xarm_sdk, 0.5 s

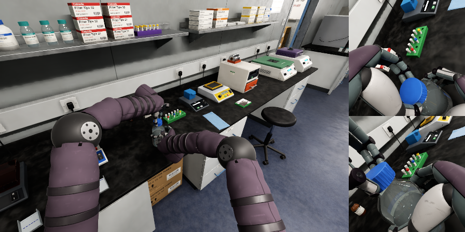R 774 190 91, 51 79 -34, 84 -54 0, 68, tips 15 -1 140, 21 81 141, 4 83 141, -12 85 136, -28 80 121. L 772 186 174, 0 1 -100, -100 4 0, 41, tips 16 -10 140, 24 -67 140, 6 -66 140, -9 -37 57, -23 -35 52. Camera 61 11 723, 81 9 -58, 11 -99 0
right.set_servo_cartesian([774.3, 190.4, 90.6, 179.7, -70.3, 57.3])
right.set_gripper_position(508)
right.move_thumb(15.1, -1.3, 139.9)
right.move_index(20.9, 81.1, 140.6)
right.move_middle(4.4, 82.8, 140.6)
right.move_ring(-12.2, 85.1, 135.9)
right.move_little(-27.6, 79.8, 120.6)
left.set_servo_cartesian([771.7, 186.2, 173.6, 179.8, 0.4, -92.3])
left.set_gripper_position(304)
left.move_thumb(15.7, -10.4, 139.6)
left.move_index(23.8, -66.5, 140.4)
left.move_middle(6.4, -65.9, 140.0)
left.move_ring(-9.3, -36.9, 57.4)
left.move_little(-23.4, -35.3, 51.9)

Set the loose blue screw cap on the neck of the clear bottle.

right.set_servo_cartesian([774.7, 191.2, 90.3, 179.9, -70.4, 57.2])
right.set_gripper_position(399)
right.move_thumb(13.4, 27.7, 137.9)
right.move_index(20.2, 64.6, 137.7)
right.move_middle(4.0, 72.3, 138.6)
right.move_ring(-12.5, 80.3, 135.1)
right.move_little(-27.8, 77.1, 120.7)
left.set_servo_cartesian([771.4, 184.3, 171.2, 180.0, 0.2, -136.8])
left.set_gripper_position(193)
left.move_thumb(17.2, -40.1, 133.7)
left.move_index(21.8, -51.6, 135.7)
left.move_middle(6.1, -53.1, 135.3)
left.move_ring(-9.3, -37.0, 57.5)
left.move_little(-23.4, -35.4, 51.9)
